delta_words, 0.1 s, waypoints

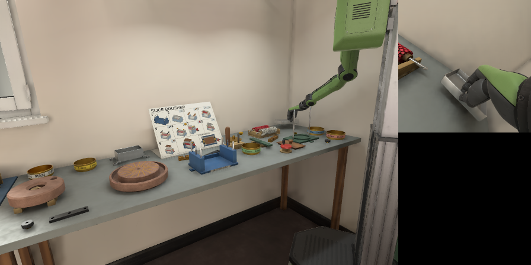R 677 369 1679, -10 97 21, -44 -23 87, 0, tips 17 43 123, 21 56 126, 5 52 125, -12 50 121. Base. Camera 438, -1 25 97, 100 5 0

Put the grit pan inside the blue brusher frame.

R up 15 tipleft 1 open 1t501536478i498472485m500487492r500497498 B500500500
